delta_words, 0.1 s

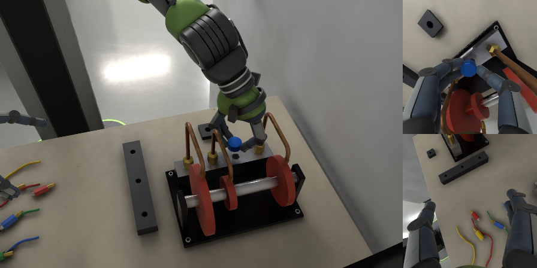R -317 517 385, 68 73 1, -10 11 -99, 126, tips 0 -75 146, 12 74 147, -12 74 147. L 75 565 455, -1 100 0, 87 1 -49, 21, tips 0 19 144, 12 -19 146, -12 -19 146. Base. Camera 658, 1 76 65, 100 -1 0

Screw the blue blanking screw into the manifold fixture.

R right 0 tipaway 0 L right 5 down 5 near 4 cw 1 close 15t500491497i500509497m500507498 B500500500
